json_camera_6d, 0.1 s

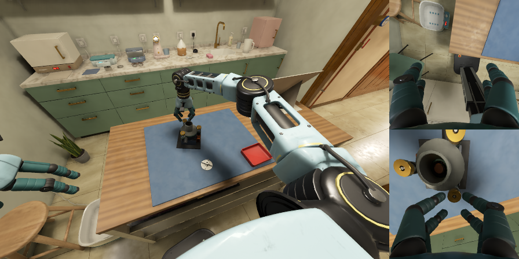R -52 -66 704, -1 69 73, -100 -2 2, 29, tips 19 -23 131, 19 22 131, -19 21 130, -19 -21 131. L -329 139 266, 0 69 73, 88 -34 33, 112, tips 19 66 131, 19 -66 131, -19 -66 131, -19 66 131. Base. Head -28 47. Camera 585, 0 -69 -73
{"right": {"position": [-0.052, -0.066, 0.704], "rotation": [-0.029, 0.726, -0.687, -1.000, -0.025, 0.016], "gripper": 0.029, "thumb": [0.019, -0.023, 0.131], "index": [0.019, 0.022, 0.131], "middle": [-0.019, 0.021, 0.130], "ring": [-0.019, -0.021, 0.131]}, "left": {"position": [-0.329, 0.139, 0.266], "rotation": [-0.475, -0.639, 0.605, 0.880, -0.345, 0.326], "gripper": 0.112, "thumb": [0.019, 0.066, 0.131], "index": [0.019, -0.066, 0.131], "middle": [-0.019, -0.066, 0.131], "ring": [-0.019, 0.066, 0.131]}, "base": [0.000, 0.000, 0.000], "head": [-0.494, 0.812]}

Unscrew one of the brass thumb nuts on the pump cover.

{"right": {"position": [-0.045, -0.065, 0.703], "rotation": [-0.385, 0.670, -0.635, -0.923, -0.283, 0.261], "gripper": 0.028, "thumb": [0.019, -0.023, 0.131], "index": [0.019, 0.022, 0.131], "middle": [-0.019, 0.022, 0.131], "ring": [-0.019, -0.022, 0.131]}, "left": {"position": [-0.329, 0.139, 0.266], "rotation": [-0.475, -0.639, 0.605, 0.880, -0.345, 0.327], "gripper": 0.112, "thumb": [0.019, 0.066, 0.131], "index": [0.019, -0.066, 0.131], "middle": [-0.019, -0.066, 0.131], "ring": [-0.019, 0.066, 0.131]}, "base": [0.000, 0.000, 0.000], "head": [-0.491, 0.812]}
